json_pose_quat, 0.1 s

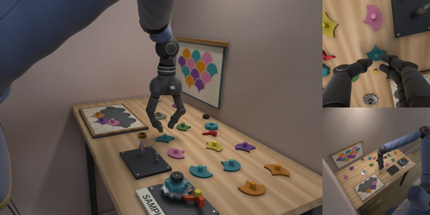R 664 -176 59, 0 1 -100, -93 36 0, 19, tips 0 -21 176, 15 20 178, -15 19 178. Base. Camera 224 -878 395, 49 81 -32, 86 -51 2
{"arm": {"position": [0.664, -0.176, 0.059], "rotation": [0.003, -0.567, 0.824, 0.004], "gripper": 0.019, "thumb": [0.000, -0.021, 0.176], "index": [0.015, 0.020, 0.178], "middle": [-0.015, 0.019, 0.178]}, "base": [0.000, 0.000, 0.000]}

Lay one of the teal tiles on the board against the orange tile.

{"arm": {"position": [0.664, -0.176, 0.057], "middle": [-0.015, 0.020, 0.178]}}
